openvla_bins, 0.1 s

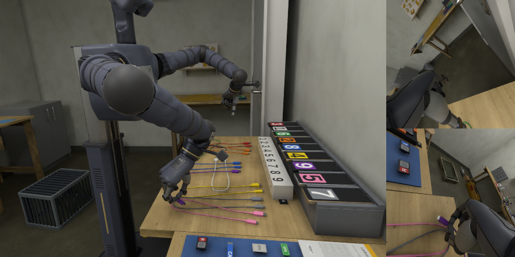R -52 214 725, -6 91 42, -77 22 -60, 0, tips 18 40 107, 19 52 109, 7 45 61, -10 44 55, -22 42 50. L 200 -88 1311, -14 96 25, 10 27 -96, 71, tips 15 12 123, 15 -104 124, 6 -43 74, -10 -40 66, -21 -39 60. Base. Camera 432, -5 -96 -28

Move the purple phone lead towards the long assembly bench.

121 135 123 129 140 131 0 128 128 128 128 128 128 128 128 128 128 128 128 128 128 128 128 128 128 128 128 128 190 128 128 128 128 128 128 128 128 128 128 128 128 128 128 128 128 128 128
